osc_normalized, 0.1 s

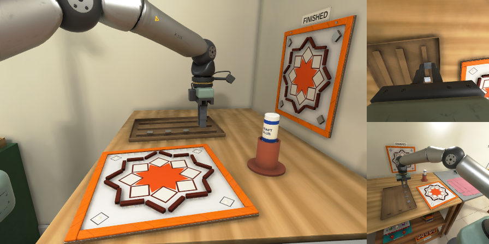R 587 429 821, 0 0 -100, 7 -100 0, 18. Base. Camera 492 -230 1024, 5 96 -29, 100 -5 -1

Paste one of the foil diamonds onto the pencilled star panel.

[-0.013, -0.075, 0.020, 0.011, 0.004, 0.112, 0.72, 0.000, 0.000, 0.000]
